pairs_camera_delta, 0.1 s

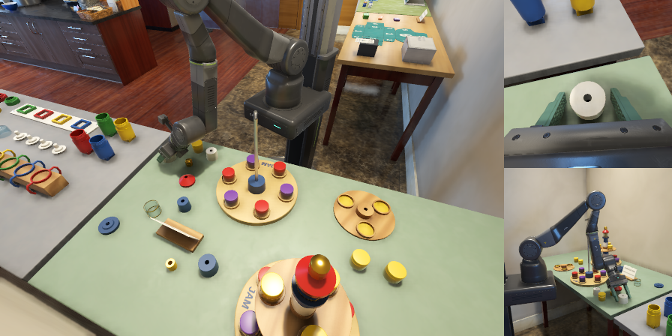R -322 -55 905, -57 26 78, 52 -62 59, 69. Base. Camera 626, -3 -70 -72

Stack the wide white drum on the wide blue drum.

position x=+0 y=+0 z=+0 rotation rx=-0.1 ry=-0.1 rz=+0.0 grip=-27 | base forward=+0 left=+0 turn_left=+0.0
